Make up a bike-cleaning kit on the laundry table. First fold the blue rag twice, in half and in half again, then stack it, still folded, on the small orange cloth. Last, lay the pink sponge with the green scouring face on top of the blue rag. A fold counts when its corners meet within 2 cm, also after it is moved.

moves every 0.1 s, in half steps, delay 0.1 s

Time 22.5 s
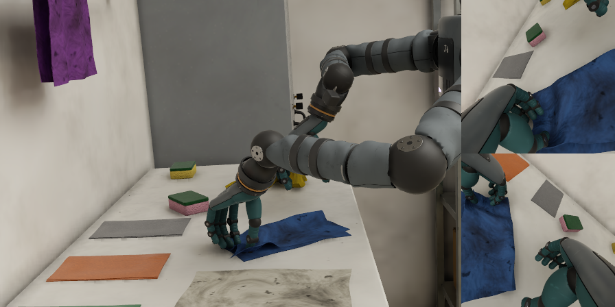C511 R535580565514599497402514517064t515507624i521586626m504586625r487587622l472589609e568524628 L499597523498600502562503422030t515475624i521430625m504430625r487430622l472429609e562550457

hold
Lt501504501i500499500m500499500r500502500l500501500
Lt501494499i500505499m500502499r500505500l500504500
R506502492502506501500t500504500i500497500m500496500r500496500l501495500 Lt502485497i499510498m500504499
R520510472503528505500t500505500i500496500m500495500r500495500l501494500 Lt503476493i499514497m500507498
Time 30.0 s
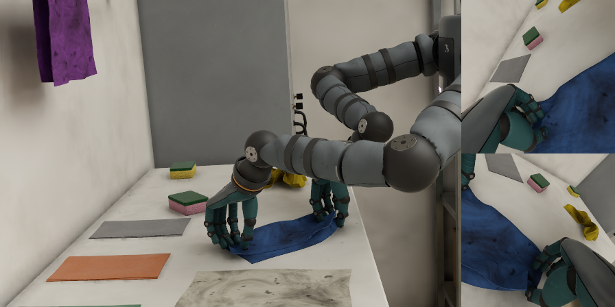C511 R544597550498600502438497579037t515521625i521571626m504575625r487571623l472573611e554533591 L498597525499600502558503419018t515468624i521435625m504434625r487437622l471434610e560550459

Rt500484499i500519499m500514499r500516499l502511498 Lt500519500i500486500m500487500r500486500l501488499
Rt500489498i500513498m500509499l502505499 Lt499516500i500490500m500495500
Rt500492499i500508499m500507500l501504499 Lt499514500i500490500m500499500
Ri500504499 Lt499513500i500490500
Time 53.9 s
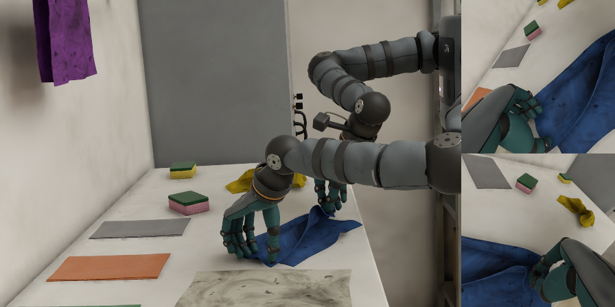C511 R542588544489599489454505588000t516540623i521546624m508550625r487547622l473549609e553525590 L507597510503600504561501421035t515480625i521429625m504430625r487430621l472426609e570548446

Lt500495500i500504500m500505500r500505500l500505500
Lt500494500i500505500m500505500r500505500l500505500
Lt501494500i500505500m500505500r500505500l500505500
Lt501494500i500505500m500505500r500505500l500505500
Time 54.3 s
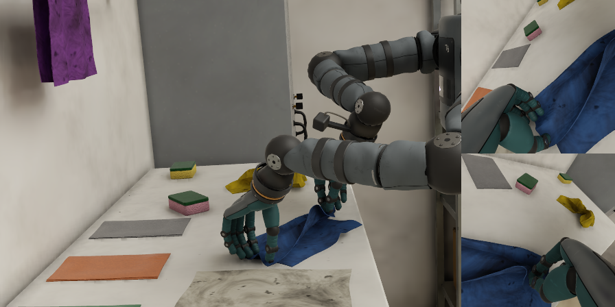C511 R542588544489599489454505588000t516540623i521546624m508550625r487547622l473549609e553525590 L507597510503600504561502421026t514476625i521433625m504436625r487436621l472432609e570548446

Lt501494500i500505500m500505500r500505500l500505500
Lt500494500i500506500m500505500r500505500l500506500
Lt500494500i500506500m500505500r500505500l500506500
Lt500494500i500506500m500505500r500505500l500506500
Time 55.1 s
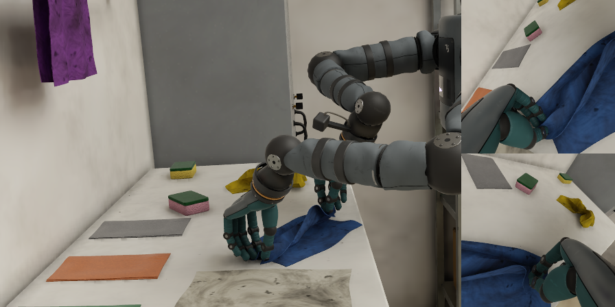C511 R542588544489599489454505588000t516540623i521546624m508550625r487547622l473549609e553525590 L506597510503600505561502421002t515464625i521445626m504447625r487448622l472446610e570548446

Lt500492499i500508498m500505500r500505500
Lt500487496i499508497m500503498
Lt502470488i498516493m500507496
Lt505456476i497524488m501511493
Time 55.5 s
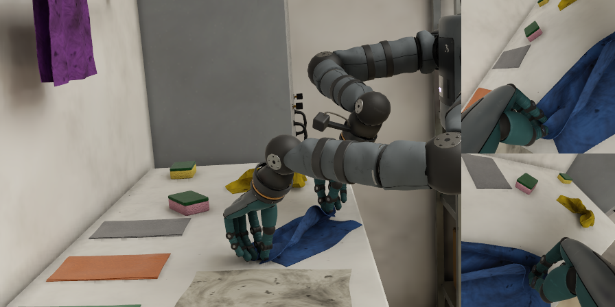C511 R542588544489599489454505588000t516540623i521546624m508550625r487547622l473549609e553525590 L506597510503600505561502421000t515463626i522448626m504450626r487453622l473451610e570548446

Lt506453472i496527486m501513492
Lt506454472
hold
hold
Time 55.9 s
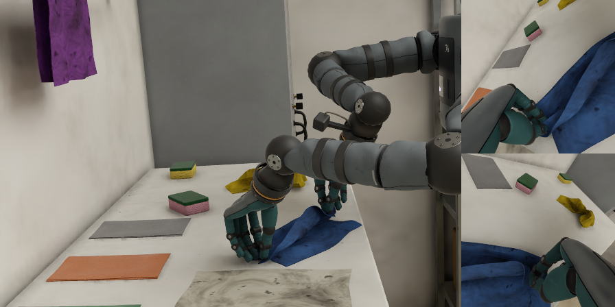C511 R542588544489599489454505588000t516540623i521546624m508550625r487547622l473549609e553525590 L507597510503600505561502421000t515460625i522448626m505449625r487453622l473451610e570548446

hold
R500498503 L504506501500500497500
R495490506497496500500 L502488504501498493500
R487480510494490501500 L499468507499494489500
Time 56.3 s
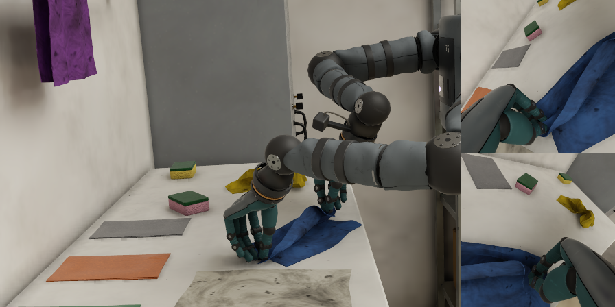C511 R541588544489599488453506588000t516540623i521546624m508550625r487547622l473549609e553524591 L507596510506600505562500421000t515460625i522448626m505449625r487453622l473451610e570548447

R482474516494486498500 L493452512499492489500
R481472520493484497500 L490448515498492490500m500514493
R476470527493482497500 L486448520498490490500t506456473
R469468532494480495500 L480448525498490490500
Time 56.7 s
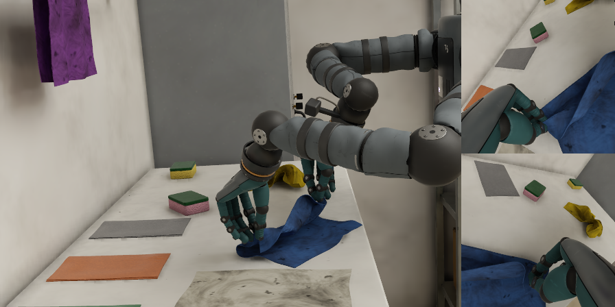C511 R536582548493598482443511581000t516540623i521546624m508550625r487547622l473549609e554519601 L504585513513599504566494426000t516460625i522448626m506449626r487453622l473451610e564544450

R467466538492480494500 L473448530496490492500
R467468540492480494500 L473452530497492495500
R480480528495486496500 L484470520497494497500
R495492509
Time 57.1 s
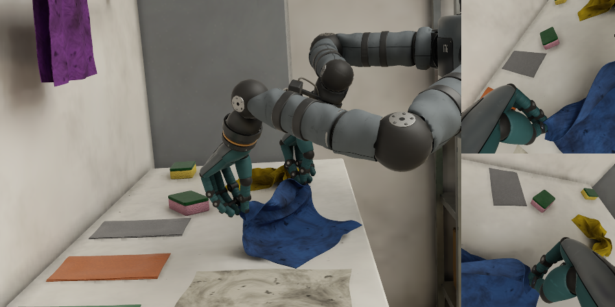C511 R529575556500597476433518572000t515540623i521546624m508550625r487547622l473549609e558515614 L499576518518598503571489430000t516460625i522448626m506449626r487453622l473451610e556541458

hold
hold
hold
L503498503
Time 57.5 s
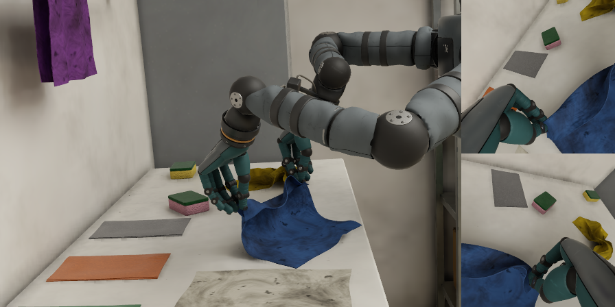C511 R529575555500597476432518572000t515540623i521546624m508550625r487547622l473549609e558515614 L499576518518598503571489430000t516460625i522448626m506449626r487453622l473451610e556541458

hold
R503502503
hold
hold
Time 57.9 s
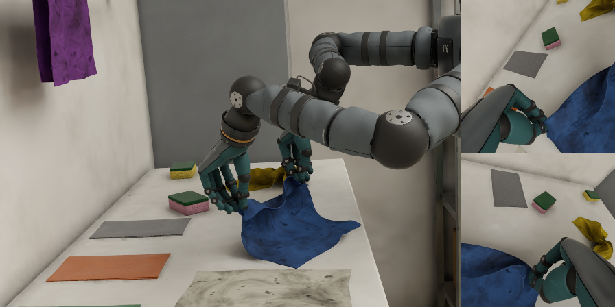C511 R529576556500597476432518572000t515540623i521546624m508550625r487547622l473549609e558515614 L499576518518598503571489430000t516460625i522448626m506449626r487453622l473451610e556541458

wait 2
R488492524498492496500e512490523 L482490522497496500500
R476486545498484493500e527484550 L463482539494490501500
R470488556496484492500 L458486548492490501500
R471496551498490490500 L461496545
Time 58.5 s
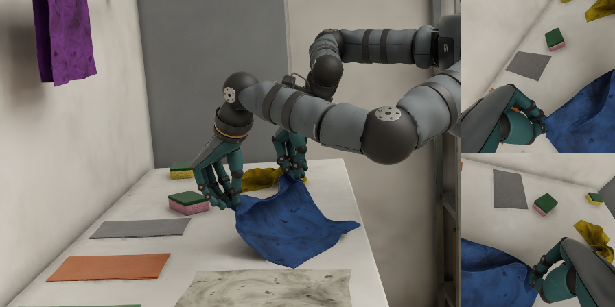C511 R526574562506597476428521566000t515540623i521546624m508550625r487547622l473549609e563513622 L493574523518598501574487434000t516460625i522448626m506449626r487453622l473451610e550538466

R471508546496494492500 L464508541497498503500
R472522544496498492500 L468520536499498504500
R473536543496500492500 L469534534501500506500
R474544538497500495500 L472542531502500507500
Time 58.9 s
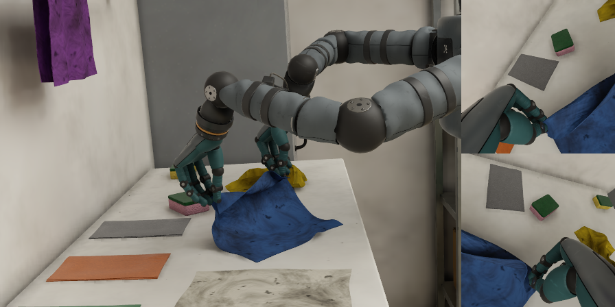C511 R519577572514595473427528563000t515540623i521546624m508550625r487547622l473549609e567516627 L485577532517599499575487435000t516460625i522448626m506449626r487453622l473451610e546538478

R475544534500500497500 L476544527502500507500
R479542526501500498500 L478542524502500507500
R484540520501500498500 L482540519502500507500
R486538517 L486536514502500507500
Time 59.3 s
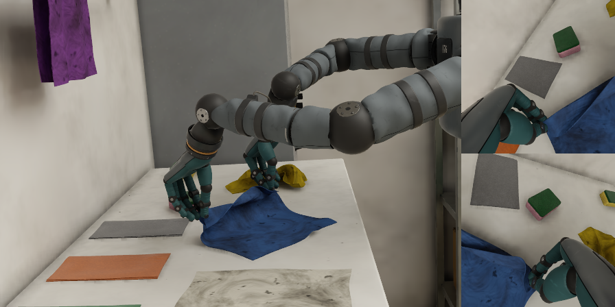C511 R514587579517595472428531562000t515540623i521546624m508550625r487547622l473549609e567521628 L479587539512599500575491435000t516460625i522448626m506449626r487453622l473451610e546541486

R494522511503500500500 L495522506
L502506501
hold
hold
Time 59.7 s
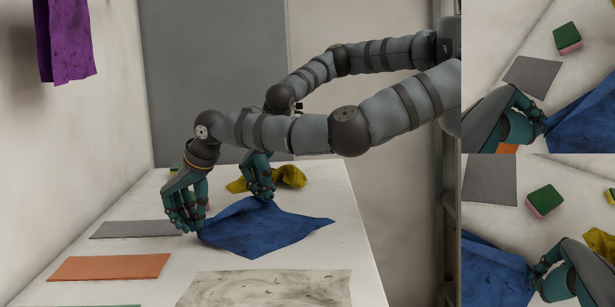C511 R512591581517595473428531562000t515540623i521546624m508550625r487547622l473549609e567522627 L477591540510599501575493435000t516460625i522448626m506449626r487453622l473451610e546542487

hold
hold
R501498498 L504498495
R501496496
hold
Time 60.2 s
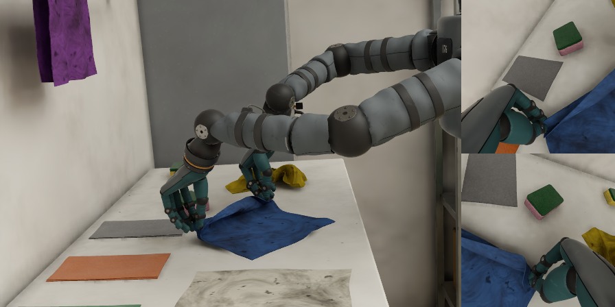C511 R512591581517595473428531562000t515540623i521546624m508550625r487547622l473549609e567522627 L477591540510599501575493435000t516460625i522448626m506449626r487453622l473451610e546542487

hold
L504498498
hold
Rt505535480i497481490m497490494r500501500l499501501 Lt505460476i497524488m499512493r500498500l499499500
Rt502519492i499495497m497497497r500507500l498507501 Lt502477489i498510495m498503496r500492500l498493501
Rt500499500i501510501m497508500r500513500l499510501 Lt500500498i499495499m497493499r500490500l499490500
Rt500491501i501515502m498511500r500511500l500512500 Lt499509499i500489500m496491499r500486501l500488500
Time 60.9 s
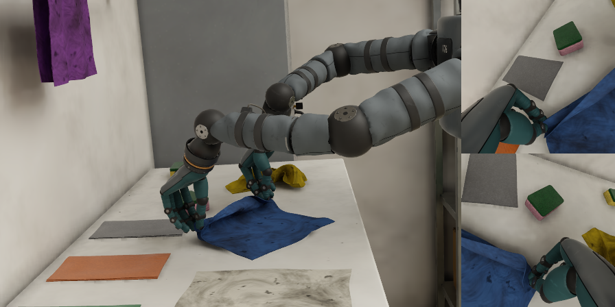C511 R512591580517595473428531562000t515540623i521548625m506552625r487550622l472553610e567522627 L477591540510599501575493435000t516460625i521447626m507447625r487449621l471447610e546542487

Rt500489502i500516502m498511500r501511500 Lt499511500i500490499m498490500r500491500
Ri499510500r501507500l500506499 Lt499511501r500494500l500494499
Rt500497500i499503499m499502500r500504500l501504500 Lt499504501i500498500m500497501l501496499
Rr500501500 Li500501500
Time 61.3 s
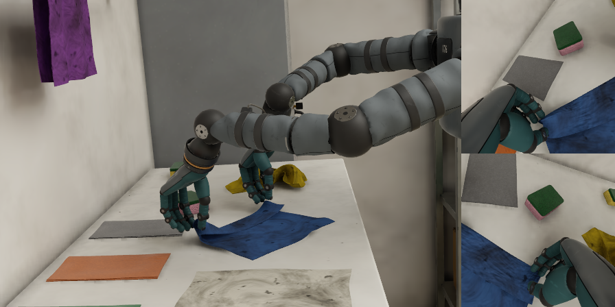C511 R512591581517595473428531562018t515531625i521563626m504564625r488563622l472563609e567522627 L477591540510599501575493435018t515470624i521436625m504437625r487438622l472437609e546542487

R496502505503498503500t500497500i500503500m500502500r500503500l501505500e495498493 L498500506505500507500t500503500i500498500m500497500r500495500l501495500
R482504516508498506500r500503500e495496493 L485504516510498519500i500497500
R470502524512498510500t500494500i500506500m500505500r500505500l500506500e490500487 L477506522515498525500t500504500i500495500m500496500r500495500l500495500
R466500529516498513500m500504500r500504500e490502487 L473500527521500528500t500504500i500496500m500496500r500496500l500496500
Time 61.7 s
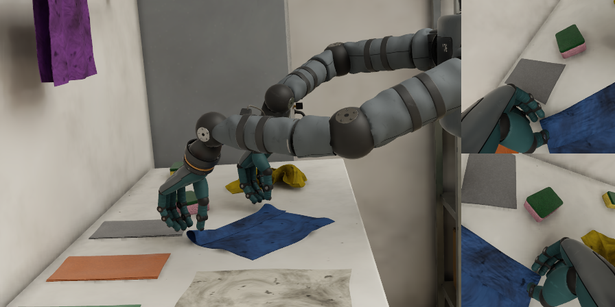C511 R509591583515596477427526563022t515528624i521565625m504566625r488566622l473568609e566521626 L474592543501600506576503435023t515472624i521434625m504434625r487434622l473432609e547545487

R474492523517498514500t500496500i500504500m500504500r500504500l500504500e492496488 L478490521520500524500t500504500i500496500m500496500r500496500l500495500
R488480511514500514500t500492500i500508500m500508500r500508500l500508500 L491482511510500513500t500509500i500491500m500491500r500491500l500491500
R499462502511500514500t500491500i500508500m500509500r500508500l500508500 L500460503503500505500t500509500i500491500m500491500r500491500l500492500
R504438501511500514500t500493500 L504436498l500494500
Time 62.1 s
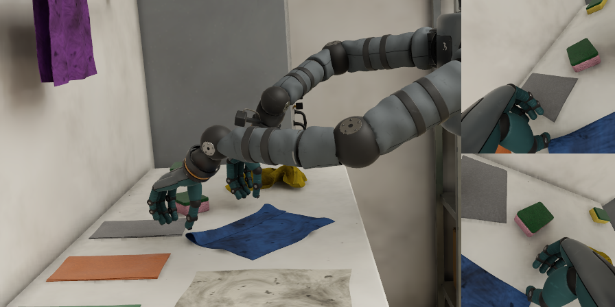C511 R503589588505599489424511564036t515522624i521573625m504572625r488573622l473576610e565519626 L469589547488598517574520436036t514479624i521427625m504427625r487427622l473424609e548546486

R504438498508500509500 L504438498
R504470498r500501500 L504468501
hold
L503500500
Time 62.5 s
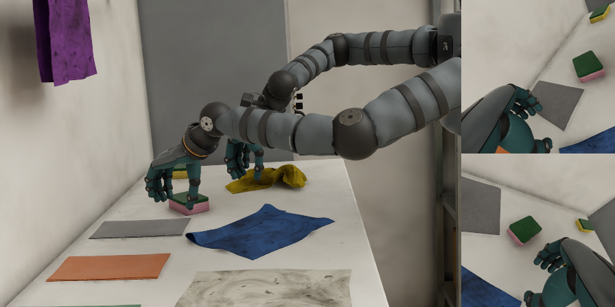C511 R504579588500600493424504565046t515516624i521577625m504578625r488577622l473579609e566516626 L469579547487598517574521436046t514484624i521422625m504422625r487422622l473420609e547543485

hold
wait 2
L506500499
L506500499
hold
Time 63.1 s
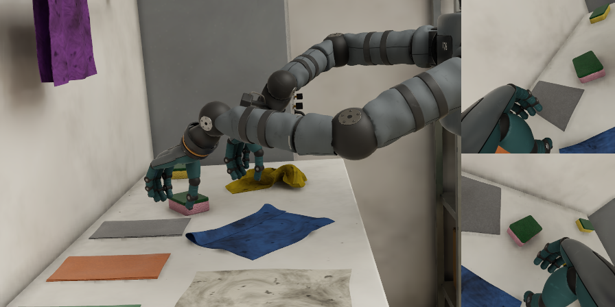C511 R503579588500600493424504565046t515516624i521577625m504578625r488578622l473579609e566516626 L469580547488598517574521436046t514484624i521422625m504422625r487422622l473420609e547543485

hold
R529500477 L526500480498500496500
R555502454499502502500 L549502462496500492500
R563506445 L555506457495500491500
R560510448 L553508460493502489500
